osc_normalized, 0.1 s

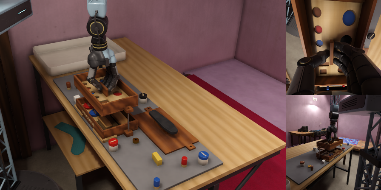R 482 193 188, 4 5 -100, 75 66 6, 6, tips 0 -21 175, 30 8 178, 0 8 178, -30 9 177. Camera 889 -1025 891, -16 85 -51, 98 20 2

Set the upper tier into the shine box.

[0.000, -0.001, -0.013, 0.000, 0.000, 0.000, 1.00, 0.000, 0.000, 0.000, 0.000, 0.000, 0.000, 0.000, 0.000, 0.000, 0.000, 0.000, 0.000]
